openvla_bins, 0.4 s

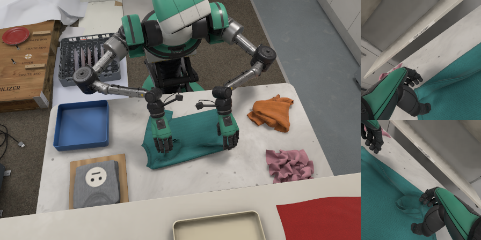R -61 95 1183, 0 59 81, 29 77 -57, 60, tips 15 9 124, 21 84 125, 4 84 125, -13 84 122, -27 87 110. L 184 89 1194, 1 59 81, -28 -77 57, 60, tips 15 -10 125, 21 -84 125, 4 -84 125, -13 -85 122, -27 -87 110. Base. Camera 1093, 2 -53 -85

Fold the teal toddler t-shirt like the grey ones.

127 130 139 131 127 128 159 128 128 128 128 128 128 128 128 128 128 128 128 128 128 128 126 130 137 134 127 128 159 128 128 128 128 128 128 128 128 128 128 128 128 128 128 128 128 128 128
